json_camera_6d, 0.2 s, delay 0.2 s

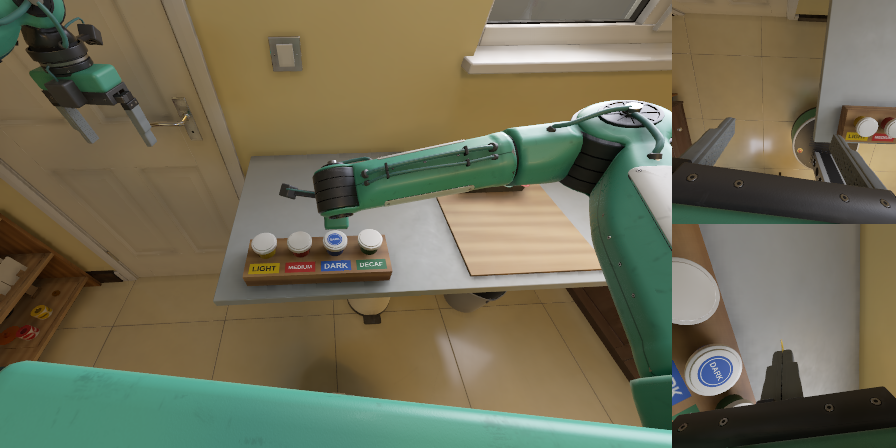R -4 -39 627, -2 6 100, -4 -100 6, 0. L -416 -167 501, 0 65 76, 100 7 -6, 110. Base. Camera 584, 0 -65 -76
{"right": {"position": [-0.004, -0.039, 0.627], "rotation": [-0.999, 0.036, -0.027, -0.038, -0.997, 0.063], "gripper": 0.000}, "left": {"position": [-0.416, -0.167, 0.501], "rotation": [0.091, -0.757, 0.647, 0.996, 0.069, -0.059], "gripper": 0.110}, "base": [0.000, 0.000, 0.000]}

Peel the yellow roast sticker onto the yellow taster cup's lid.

{"right": {"position": [-0.099, -0.019, 0.600], "rotation": [-0.999, 0.035, -0.028, -0.040, -0.978, 0.206], "gripper": 0.000}, "left": {"position": [-0.417, -0.167, 0.501], "rotation": [0.091, -0.757, 0.648, 0.996, 0.070, -0.058], "gripper": 0.110}, "base": [0.000, 0.000, 0.000]}
